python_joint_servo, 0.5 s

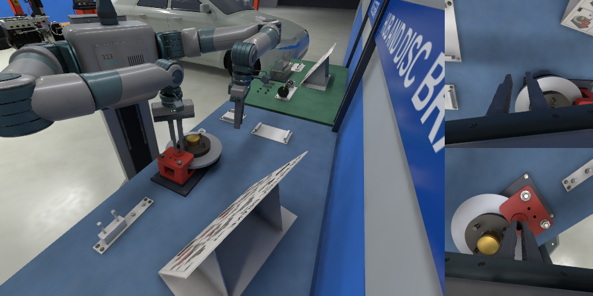R joints 95 13 -93 118 -87 86 126, 447 27 150, 0 0 -100, -37 -93 0, 11. L joints 104 55 -100 123 -83 87 -78, 500 273 179, 0 -1 -100, 56 -83 0, 29. Torso joints 679. Base. Camera 1006 -225 607, -60 50 -62, 62 78 2
right.servo_j([1.659, 0.235, -1.619, 2.059, -1.513, 1.508, 2.201])
right.gripper.move(0.011)
left.servo_j([1.814, 0.957, -1.746, 2.152, -1.443, 1.510, -1.368])
left.gripper.move(0.029)
torso.move(0.679)
base.move(0.000, 0.000, 0.000)

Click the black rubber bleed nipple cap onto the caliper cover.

right.servo_j([1.649, 0.234, -1.627, 2.058, -1.526, 1.503, 2.202])
right.gripper.move(0.000)
left.gripper.move(0.028)
base.move(0.000, 0.000, -0.001)
